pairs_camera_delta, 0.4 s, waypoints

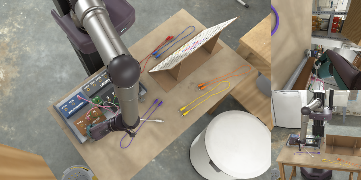R -214 180 1137, -65 -19 73, -60 73 -34, 0, tips 13 37 125, 15 59 127, 6 44 67, -10 40 59, -21 40 54. Base. Camera 1149, -5 -38 -92

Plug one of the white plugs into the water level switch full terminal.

position x=-1 y=-5 z=-9 rotation rx=+0.4 ry=+0.8 rz=-0.3 thumb thumb_x=+4 thumb_y=+18 thumb_z=-7 index index_x=+4 index_y=-24 index_z=-9 middle middle_x=+0 middle_y=+1 middle_z=-3 ring ring_x=-1 ring_y=+2 ring_z=-2 little little_x=+0 little_y=+1 little_z=-1 | base forward=+0 left=+0 turn_left=+0.0
